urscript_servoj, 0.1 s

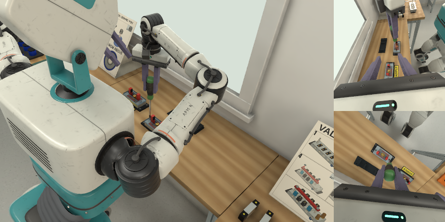R joints 100 -1 -81 76 -82 101 -122, 431 69 192, 0 0 -100, -36 93 0, 29. L joints 95 76 -84 98 -44 74 114, 452 243 238, 10 -76 -64, -99 -8 -7, 60. Torso joints 311. Base. Camera -213 -504 844, 60 45 -66, 64 -77 6
servoj([1.7463, -0.0186, -1.4157, 1.3273, -1.4303, 1.7571, -2.1350]) # right
rq_move(198) # right
servoj([1.6577, 1.3181, -1.4604, 1.7139, -0.7640, 1.2997, 1.9870]) # left
rq_move(136) # left
set_torso([0.311])
set_base([0.000, 0.000, 0.0000])

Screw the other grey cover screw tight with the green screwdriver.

servoj([1.7352, -0.0189, -1.4103, 1.3380, -1.4490, 1.7601, -2.4237]) # right
rq_move(255) # right
set_base([0.000, 0.000, -0.0001])
